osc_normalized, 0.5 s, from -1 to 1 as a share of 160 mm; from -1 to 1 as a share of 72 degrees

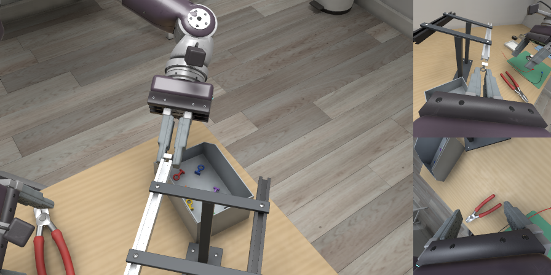R 495 -229 934, 22 35 -91, 28 -92 -29, 94. L 627 -56 971, 16 -90 -41, -98 -19 5, 12. Camera 784 -414 1481, -18 62 -76, 94 33 5

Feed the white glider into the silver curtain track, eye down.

[0.000, 0.000, 0.000, 0.000, 0.000, 0.000, -1.00, 0.019, -0.033, 0.003, 0.010, -0.012, 0.007, 0.94]
